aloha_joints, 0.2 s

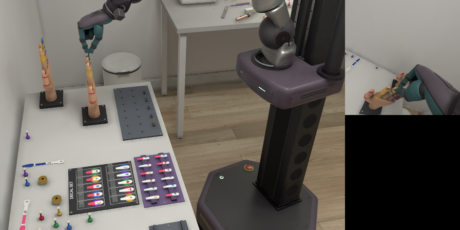R joints 16 25 -5 93 -10 15 13, 629 -207 1032, 14 -9 -99, 89 -42 17, 0, tips 15 41 124, 17 53 126, 7 45 63, -10 43 56, -22 41 51. Torso joints 654. Base. Camera 922 966 1629, -37 -72 -58, -90 44 1
[0.276, 0.443, -0.092, 1.627, -0.167, 0.267, 0.229, 0.00, 0.015, 0.041, 0.124, 0.017, 0.053, 0.126, 0.007, 0.045, 0.063, -0.010, 0.043, 0.056, -0.022, 0.041, 0.051, 0.654, 0.000, 0.000, 0.000]

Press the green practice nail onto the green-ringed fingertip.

[0.251, 0.451, -0.120, 1.634, -0.180, 0.245, 0.258, 0.00, 0.018, 0.052, 0.120, 0.019, 0.042, 0.122, 0.007, 0.045, 0.063, -0.011, 0.043, 0.056, -0.021, 0.041, 0.052, 0.654, 0.000, 0.000, 0.000]
